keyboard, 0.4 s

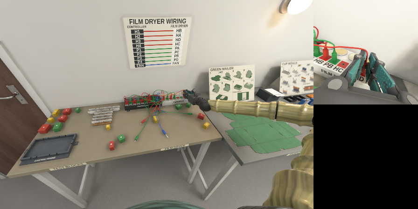R 237 522 820, -36 19 92, 93 1 36, 12. Base. Head -17 38. Camera 610, 0 61 79, 100 0 0

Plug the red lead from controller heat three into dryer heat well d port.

> f10 x12
